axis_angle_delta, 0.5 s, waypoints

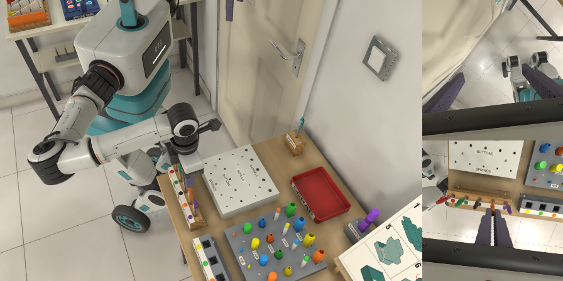R 388 -364 144, 0 0 -100, 66 -75 0, 6. L 316 307 285, 0 0 -100, 0 -100 0, 128. Base. Camera 618 -839 988, -20 59 -78, 95 33 0

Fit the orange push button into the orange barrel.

right position: 0.0 -0.1 -2.5; rotation: 0.44 -0.49 0.75 0.3; gripper: 0.0
left position: 0.0 0.0 0.0
base: 0.0 0.0 0.0
